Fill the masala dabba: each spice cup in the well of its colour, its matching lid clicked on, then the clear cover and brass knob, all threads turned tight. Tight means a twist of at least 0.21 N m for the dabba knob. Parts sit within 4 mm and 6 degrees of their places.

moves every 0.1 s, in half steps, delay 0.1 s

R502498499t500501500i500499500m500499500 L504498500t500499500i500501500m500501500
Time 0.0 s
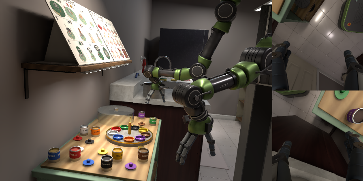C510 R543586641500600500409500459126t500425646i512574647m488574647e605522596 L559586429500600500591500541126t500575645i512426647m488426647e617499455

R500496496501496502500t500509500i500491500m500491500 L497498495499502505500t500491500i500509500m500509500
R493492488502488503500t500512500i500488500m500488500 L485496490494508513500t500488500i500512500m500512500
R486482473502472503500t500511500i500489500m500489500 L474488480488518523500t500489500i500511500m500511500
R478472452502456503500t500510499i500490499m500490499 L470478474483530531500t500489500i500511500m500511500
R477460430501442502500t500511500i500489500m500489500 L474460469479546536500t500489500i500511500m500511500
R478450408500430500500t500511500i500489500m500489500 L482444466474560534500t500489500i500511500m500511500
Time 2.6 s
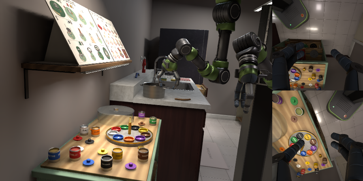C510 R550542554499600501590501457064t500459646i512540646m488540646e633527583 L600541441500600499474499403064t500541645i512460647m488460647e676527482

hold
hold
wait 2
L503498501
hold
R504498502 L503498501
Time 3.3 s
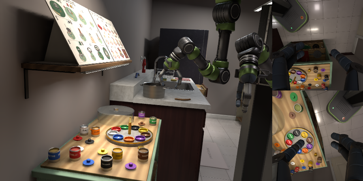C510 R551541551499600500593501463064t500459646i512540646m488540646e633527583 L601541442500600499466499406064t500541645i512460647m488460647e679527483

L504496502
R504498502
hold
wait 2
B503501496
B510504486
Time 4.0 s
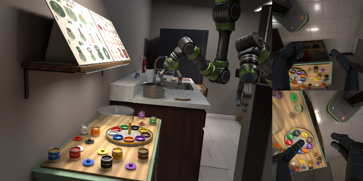C510 R551541552499600500593501463064t500459646i512540646m488540646e633527583 L601541442500600499466499406064t500541645i512460647m488460647e679527482

B519507473
B529510459
B538513448
B546516438
B551517431
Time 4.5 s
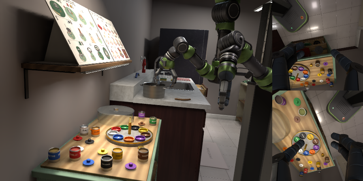C510 R542541559499600500586501448064t500459646i512540646m488540646e627527577 L573541444500600499452499413064t500541645i512460647m488460647e656527471

B554517426
B554517425
B554517425
B551516428
B547515435
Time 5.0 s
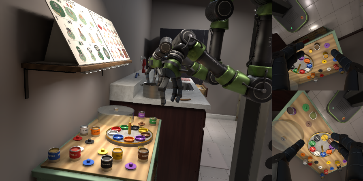C510 R527541576500600501568501427064t500459646i512540646m488540646e615527570 L526541456500600499430500429064t500541645i512460647m488460647e614527459

B540513444
L505498501 B533512454
B524509466
B514505479
hold
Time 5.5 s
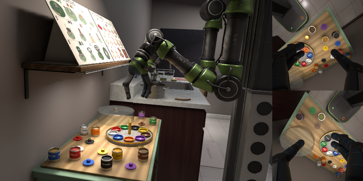C510 R522541587500600501556501417064t500459646i512540646m488540646e608527567 L502541468500600499419500441064t500541645i512460647m488460647e590527458

hold
hold
hold
hold
hold
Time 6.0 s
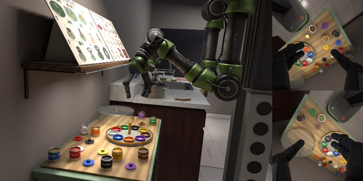C510 R523541587500600501556501417064t500459646i512540646m488540646e608527568 L503541469499600499419499441064t500541645i512460647m488460647e590527458

hold
hold
hold
hold
hold
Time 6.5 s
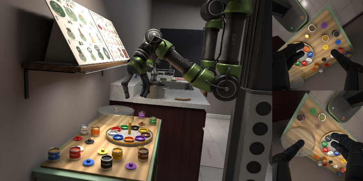C510 R523541587500600501556501417064t500459646i512540646m488540646e608527568 L503541469499600499419499441064t500541645i512460647m488460647e590527458

hold
hold
R502500499 L502500499
R503506501e500508500 L503506501e500508500
R504518500e500520500 L504518500e500520500
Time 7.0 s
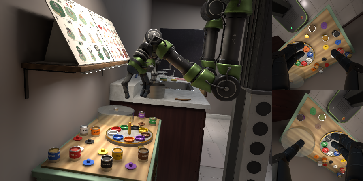C510 R522541587500600501556501417064t500459646i512540646m488540646e608527568 L502541469500600499419499441064t500541645i512460647m488460647e590527458

R504534500e498536501 L504534500e498536501
R502550499e500548500 L502550499e500548500
R502564499e504554500 L502564499e504554500
R502566499e504556500 L502566499e504556500
R502562499e504556500 L502562499e503556498
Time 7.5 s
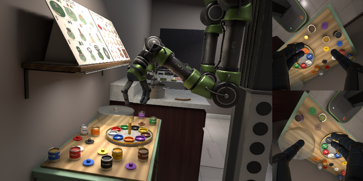C510 R523551587500600501556501417064t500459646i512540646m488540646e609536568 L503551469500600499419499441064t500541645i512460647m488460647e590536458

R502558499e502556499 L503558501e502556499
R503556501e500556500 L503556501e500556500
R503554501e498556501 L503554501e498556501
R503554501e498556501 L502554499e498556501
R502554499e498556501 L502554499e498556501
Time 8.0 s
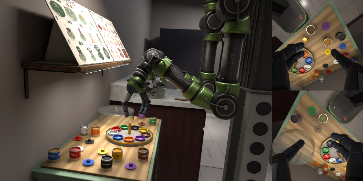C510 R523563587500600501556501417064t500459646i512540646m488540646e609547567 L503563469500600499419499441064t500541645i512460647m488460647e591547458

R502554499e498556501 L502554499e498556501
R502556499e500556500 L502556499e500556500
R502554499e498556501 L502554499e498556501
R502554499e498556501 L502554499e498556501
R503554501e498556501 L502554499e498556501
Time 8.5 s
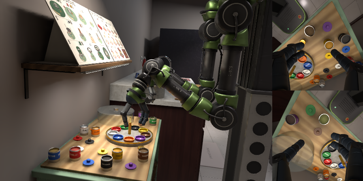C510 R523574587500600501556501417064t500459646i512540646m488540646e609558568 L503574468500600499419499441064t500541645i512460647m488460647e591558458

R503552501e497556499 L503552501e498556501
R503544501e494556501 L503544501e494556501
R502532499e491546501 L503532501e492546502
hold
hold
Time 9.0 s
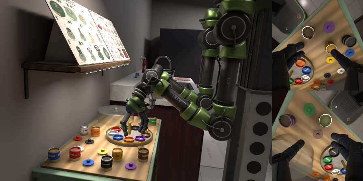C510 R523582587500600501556501417064t500459646i512540646m488540646e608568568 L503582469500600499419499441064t500541645i512460647m488460647e590568458

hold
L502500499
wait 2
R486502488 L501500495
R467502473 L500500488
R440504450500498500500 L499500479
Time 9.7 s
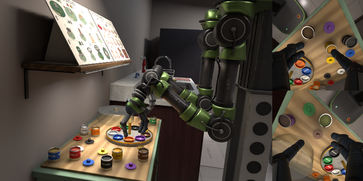C510 R522582586500600501556501417064t500459646i512540646m488540646e606568568 L503582468500600499419499441064t500541645i512460647m488460647e590568458

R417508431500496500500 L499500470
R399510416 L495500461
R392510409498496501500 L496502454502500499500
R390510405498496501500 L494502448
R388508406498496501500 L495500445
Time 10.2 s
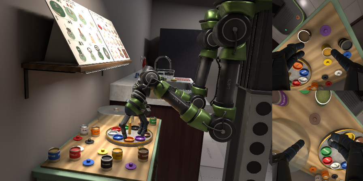C510 R504584572500600501558500418064t500459646i512540646m488540646e589566565 L502582462500600500419500441064t500541645i512460647m488460647e590568458

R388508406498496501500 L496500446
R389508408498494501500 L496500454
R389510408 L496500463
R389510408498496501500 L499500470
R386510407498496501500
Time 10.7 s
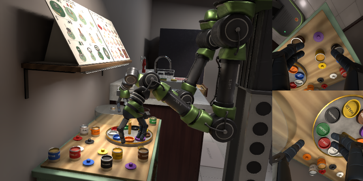C510 R482586553501600500560500420064t500459646i512540646m488540646e569559557 L500583452500600500419500441064t500541645i512460647m488460647e590568459

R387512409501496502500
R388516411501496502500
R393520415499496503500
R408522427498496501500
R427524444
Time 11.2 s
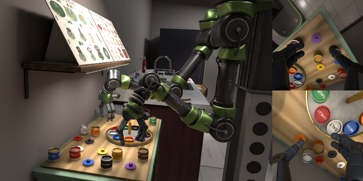C510 R459590535501600501562500422064t500459646i512540646m488540646e549546547 L500583450500600500419500441064t500541645i512460647m488460647e590568459

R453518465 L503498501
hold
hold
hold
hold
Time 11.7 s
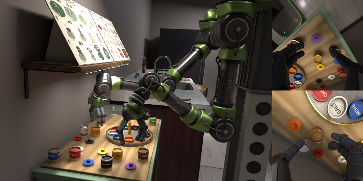C510 R451593528501600500563500422064t500459646i512540646m488540646e543540544 L500583450500600500419500441064t500541645i512460647m488460647e591568459

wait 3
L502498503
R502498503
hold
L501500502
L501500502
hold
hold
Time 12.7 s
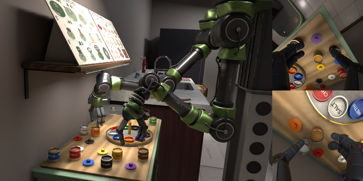C510 R451593529500600500563500422064t500459646i512540646m488540646e543540544 L500583450500600500419500441064t500541645i512460647m488460647e590568459

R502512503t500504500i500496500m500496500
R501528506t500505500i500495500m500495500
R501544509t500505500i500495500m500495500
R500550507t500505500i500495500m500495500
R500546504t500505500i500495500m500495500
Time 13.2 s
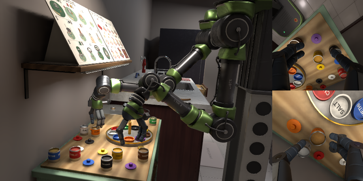C510 R451597529501600500563500422055t500463646i512536646m488536646e543540545 L500583450500600500419500441064t500541645i512460647m488460647e590568459

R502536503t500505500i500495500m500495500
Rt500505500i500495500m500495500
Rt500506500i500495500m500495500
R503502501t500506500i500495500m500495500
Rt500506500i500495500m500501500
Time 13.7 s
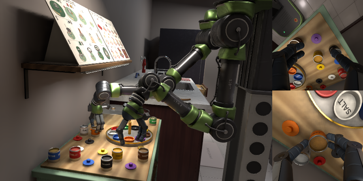C510 R451603530500600500563500422040t500471646i512528647m488529647e543539545 L500583450500600500419500441064t500541645i512460647m488460647e590568459

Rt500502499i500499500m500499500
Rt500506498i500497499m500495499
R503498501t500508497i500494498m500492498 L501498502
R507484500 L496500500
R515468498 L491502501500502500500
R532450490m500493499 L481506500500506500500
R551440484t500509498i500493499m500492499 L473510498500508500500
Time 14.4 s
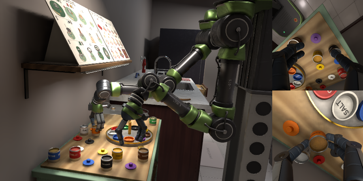C510 R452600529500600500563500422039t500472645i512528646m488529646e545541545 L499583450500600500419500442064t500541645i512460647m488460647e589568459

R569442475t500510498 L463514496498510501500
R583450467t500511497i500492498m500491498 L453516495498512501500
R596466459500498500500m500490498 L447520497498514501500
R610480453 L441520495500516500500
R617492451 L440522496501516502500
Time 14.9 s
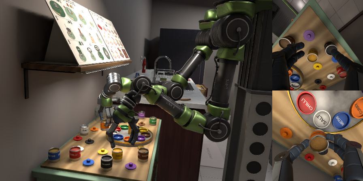C510 R468591522500600500563500423038t500473645i512528646m488529647e557551545 L489587449501600500414500449064t500541645i512460647m488460647e582568459

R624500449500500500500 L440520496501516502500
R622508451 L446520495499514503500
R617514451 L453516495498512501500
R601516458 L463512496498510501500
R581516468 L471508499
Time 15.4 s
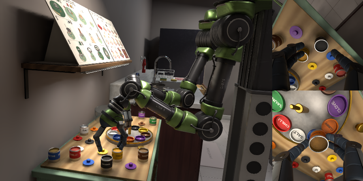C510 R491593513499600500564501423038t500473645i512528646m488529647e573559545 L478591448500600500410500457064t500542645i512460647m488460647e575567458

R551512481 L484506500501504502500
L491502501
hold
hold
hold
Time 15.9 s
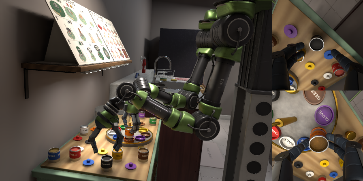C510 R498594510500600500563500423038t500473645i512528646m488529647e577561546 L476592448500600500409500459064t500542645i512460647m488460647e573567458

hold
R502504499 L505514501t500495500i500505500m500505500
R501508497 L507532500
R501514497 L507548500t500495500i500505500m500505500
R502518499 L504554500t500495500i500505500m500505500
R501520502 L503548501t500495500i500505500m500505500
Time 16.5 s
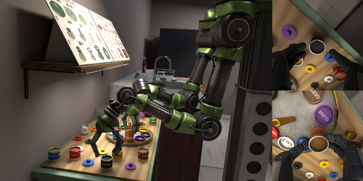C510 R497596510500600500563500423038t500473645i512528646m488529647e577561546 L476598448500600500409500459054t500536646i512465647m488465647e575567458

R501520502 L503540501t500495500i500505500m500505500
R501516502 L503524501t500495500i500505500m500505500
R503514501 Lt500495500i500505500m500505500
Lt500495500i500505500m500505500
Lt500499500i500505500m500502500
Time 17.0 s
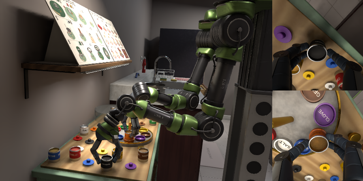C510 R497599510500600500563500423038t500473645i512527646m488529647e577561546 L477604448500600500409500459041t500530646i512472647m488471647e577567458

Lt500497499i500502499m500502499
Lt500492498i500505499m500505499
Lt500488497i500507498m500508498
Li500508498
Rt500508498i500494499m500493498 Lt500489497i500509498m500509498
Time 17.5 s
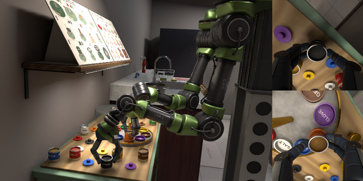C510 R497600510500600500563500423038t500472645i512527646m488528646e577561546 L476604448500600500409500459039t500528645i512472647m488472647e577567458

Rt500503500i500498500m500498500
R503500501500498500500t500499500i500501500m500501500 L501496502
Rt500498500i500502500m500502500 L498482508
R501496502500500500500t500497500i500503500m500503500 L493466520
R501480502t500496500i500504500m500504500 L484452544
R502460503t500489500i500511500m500510500 L476448573
R503446517 L473452602
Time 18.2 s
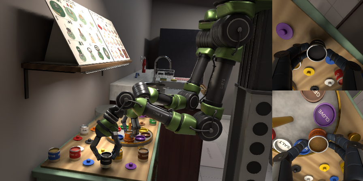C510 R497598510500600500564500423047t500468645i512531646m488532647e577561546 L475599451500600500409500459039t500528645i512472647m488472647e573567459

R504442535 L475460622
R505448567 L489470637
R507454598 L503476645
R511466624 L515478650
R518476639 L523480652
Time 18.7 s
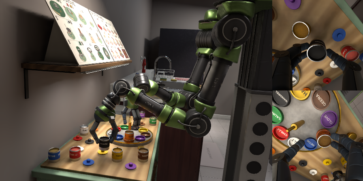C510 R498588520500600500564500423064t500459645i512540646m488540647e579562551 L471592476500600500409500459039t500528645i512472647m488472647e566565465

R523486644 L527480651
R527492647 L529482650
R533498646 L530482648
R535500644 L530484648
R537500643 L533484648
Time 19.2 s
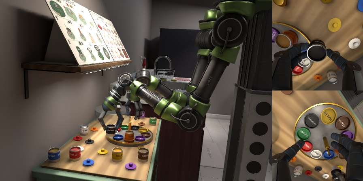C510 R502586549500600499564500423064t500459645i512540646m488540647e589566562 L475589506500600500409499459039t500528645i512472647m488472647e562563475

R537500643 L535486644
R537500643 L540488632
R537502643 L546494617
R537502643 L564504599502502499500
R537500641 L585516587
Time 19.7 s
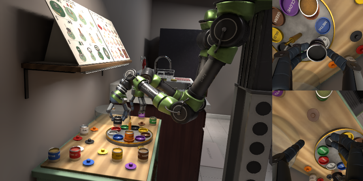C510 R508587578500600499564499423064t500459645i512540646m488540647e598568568 L482587533500600499409499459039t500528645i512472647m488472647e560559486

R537500641 L600524582
R537500636 L608530583
R532500620 L596528575
R527500596 L579524562
R518500561 L550516540
